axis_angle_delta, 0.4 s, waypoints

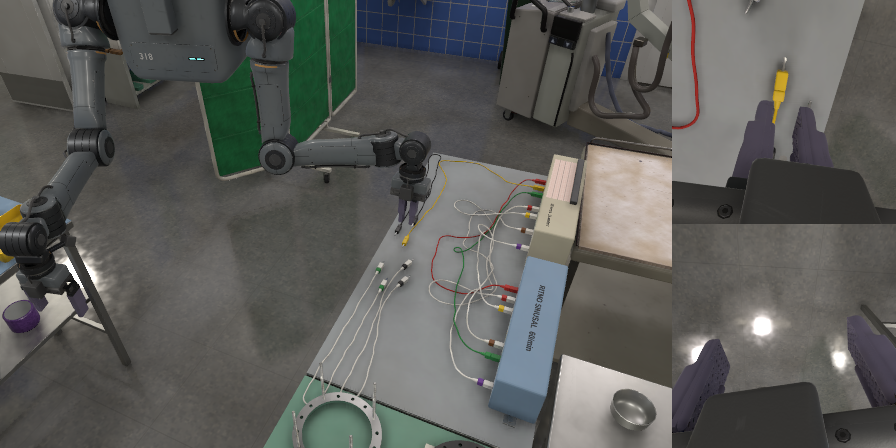R 584 -151 100, 0 0 -100, 0 -100 0, 94. L 122 601 84, 14 -3 -99, -23 -97 0, 18. Base. Camera 1234 646 996, -75 -16 -65, -19 98 -3

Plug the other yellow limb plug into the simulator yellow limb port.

right position: 0.1 0.3 0.0
left position: 0.1 0.3 0.1
base: 0.1 0.2 0.0
